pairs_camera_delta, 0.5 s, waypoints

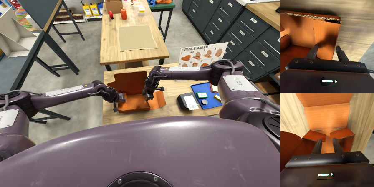R 49 31 756, -11 44 89, 13 90 -42, 37. L -156 56 755, 14 24 96, -98 17 10, 62. Base. Head -9 63. Camera 764, 0 -45 -89

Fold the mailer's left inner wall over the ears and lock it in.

R: position x=+7 y=+7 z=+13 rotation rx=-0.5 ry=+1.2 rz=-0.1 grip=+3 | L: position x=-6 y=-17 z=+23 rotation rx=+21.7 ry=-11.9 rz=+2.6 grip=-32 | base forward=+0 left=+0 turn_left=+0.0
